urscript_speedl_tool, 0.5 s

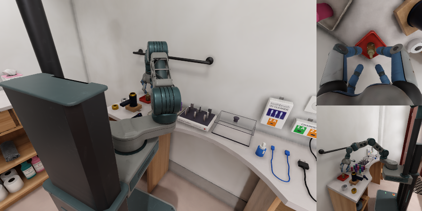R -70 438 1099, -6 95 30, -83 -22 51, 60, tips 0 -40 157, 39 0 158, 0 39 158, -39 0 158. Base. Camera 1351, 1 47 88, 100 -1 0

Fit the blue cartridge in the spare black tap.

speedl(in_tool([0.021, -0.187, -0.126, 0.00, -0.08, 0.00]), a=5)
rq_move(159)
set_thumb([0.000, 0.000, 0.000])
set_index([0.000, 0.000, 0.000])
set_middle([0.000, 0.000, 0.000])
set_ring([0.000, 0.000, 0.000])
set_base([0.000, 0.000, 0.000])
